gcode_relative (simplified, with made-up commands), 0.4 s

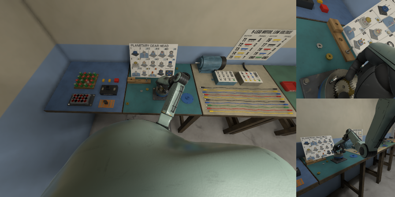R 552 -301 973, 1 -1 -100, 95 31 0, 16, tips 22 31 129, 23 79 131, 8 54 78, -14 51 69. Base. Camera 94 -23 1712, 48 -17 -86, -33 -94 0

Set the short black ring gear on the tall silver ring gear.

G91 G1 X0.1 Y1.0 Z35.0 A0.0 B0.0 C0.0 S13.9
M100 (thumb) -0.1 1.8 0.0
M100 (index) 0.1 -1.1 0.1
M100 (middle) 0.0 -0.4 7.0
M100 (ring) 0.1 -1.4 5.3
